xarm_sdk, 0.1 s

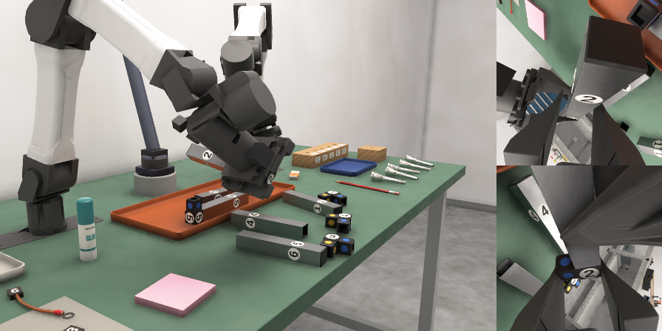R 390 -75 902, 19 75 -63, 4 64 77, 46. L 319 -75 924, 57 -41 -72, -21 77 -60, 41. Camera 868 -680 1103, -63 74 -22, 76 65 1
right.set_servo_cartesian([390.3, -75.2, 902.1, 129.3, 4.9, 170.1])
right.set_gripper_position(521)
left.set_servo_cartesian([318.5, -75.4, 924.4, -139.9, 20.3, -148.1])
left.set_gripper_position(469)

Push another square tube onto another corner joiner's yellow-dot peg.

right.set_servo_cartesian([397.1, -85.7, 894.0, 133.7, 6.9, 170.3])
right.set_gripper_position(408)
left.set_servo_cartesian([320.0, -70.8, 931.6, -140.1, 20.2, -149.1])
left.set_gripper_position(464)
